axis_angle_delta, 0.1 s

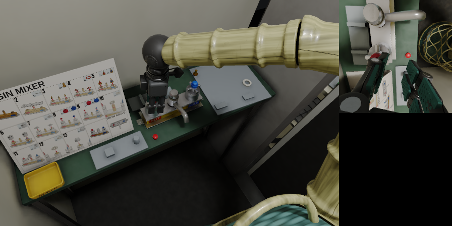R 594 11 159, 0 1 -100, -99 14 0, 37. Base. Camera 147 155 832, 50 -22 -84, -29 -95 8

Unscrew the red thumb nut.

position: 3.0 -0.3 0.4; rotation: -0.04 -0.01 -1.00 5.3
base: 0.0 0.0 0.0
